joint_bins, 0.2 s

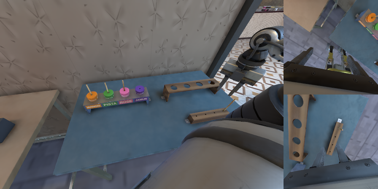R joints 96 129 -88 118 -90 98 -106, 158 -537 187, 0 1 -100, -99 -10 0, 36. L joints 130 49 -101 112 122 -98 63, 357 188 351, 0 0 -100, 0 -100 0, 110. Torso joints 440. Base. Head -35 46. Camera 106 -47 495, 57 -40 -72, -57 -82 0

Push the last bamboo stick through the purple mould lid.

125 140 123 112 124 120 100 83 128 128 128 128 128 128 128 255 128 128 128 128 128 128
